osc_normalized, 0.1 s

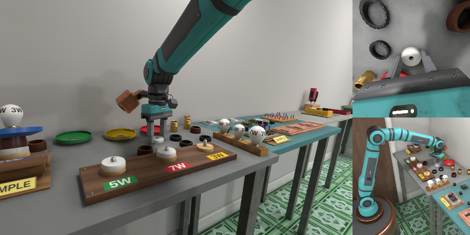R 777 -12 773, -1 0 -100, -38 92 0, 49. Camera 226 237 978, 84 -50 -21, -50 -87 5

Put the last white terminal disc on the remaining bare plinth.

[-0.026, -0.014, 0.073, 0.000, 0.000, 0.037, 0.20]
